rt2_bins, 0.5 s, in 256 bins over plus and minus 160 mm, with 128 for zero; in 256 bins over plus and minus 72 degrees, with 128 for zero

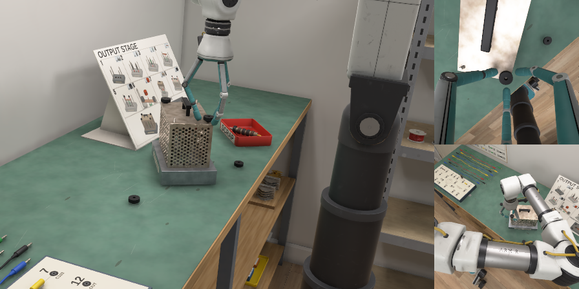R 372 -225 174, 0 0 -100, -97 -25 0, 38, tips 0 -26 199, 22 12 199, -23 13 199. Base. Camera 8 906 560, 27 -89 -36, -94 -32 9

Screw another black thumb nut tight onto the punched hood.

0 128 128 129 128 128 231 199 128 128 128 128 128 128 128 128 128 128 128 128
